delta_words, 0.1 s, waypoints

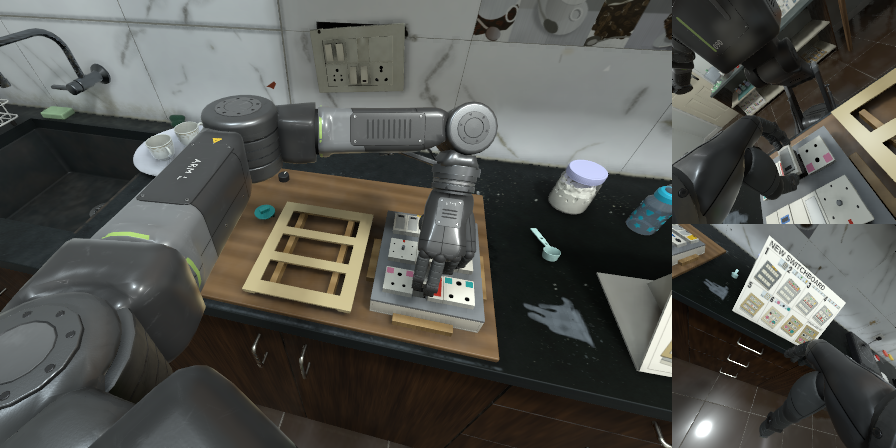R 551 313 -128, 0 100 0, 41 0 91, 96, tips 15 -12 123, 21 106 124, 4 106 125, -13 107 122, -28 104 102. L 134 436 315, 0 100 0, 24 0 97, 42, tips 15 -18 124, 24 -75 125, 6 -75 125, -10 -42 56, -22 -41 51. Base. Head 38 44. Camera 538, -1 72 70, 100 2 0

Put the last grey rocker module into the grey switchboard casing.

R right 1 tipright 1t500500500i500500500m500500500r500500500l500500500 L right 1 down 5 away 1 close 15t503467491i498517496m499515496r500499499l500499500 B500500500 E496499
